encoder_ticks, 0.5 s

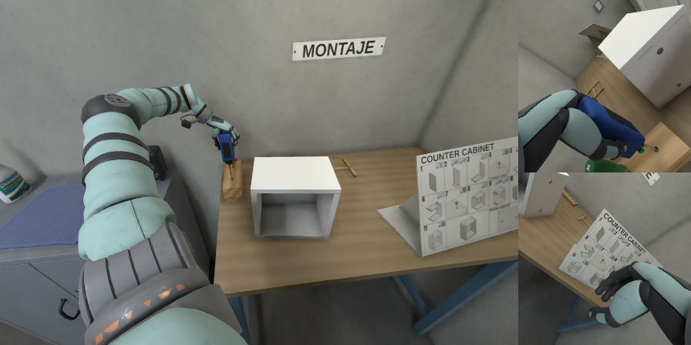R joints 83 48 -55 72 -111 80 147, 604 -126 270, 0 0 -100, 64 77 0, 18, tips 12 24 105, 20 55 106, 5 54 106. L joints 4 110 -30 58 -40 81 72, 344 667 227, 5 -1 -100, -84 54 -4, 36, tips 17 -12 104, 19 -61 106, 3 -61 105. Torso joints 318. Base. Head 54 35. Camera 74 74 582, 45 66 -60, 81 -59 -5
2991,2597,1417,2872,791,2955,3723,18,12,24,105,20,55,106,5,54,106,2090,3301,1706,2708,1597,2972,2862,36,17,-12,104,19,-61,106,3,-61,105,318,0,0,2048,2662,2447

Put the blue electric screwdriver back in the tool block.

2991,2597,1417,2872,791,2955,3723,18,12,24,105,20,55,106,5,55,106,2080,3247,1701,2723,1597,2908,2861,21,15,-31,101,18,-47,102,4,-54,104,318,0,0,2048,2662,2447
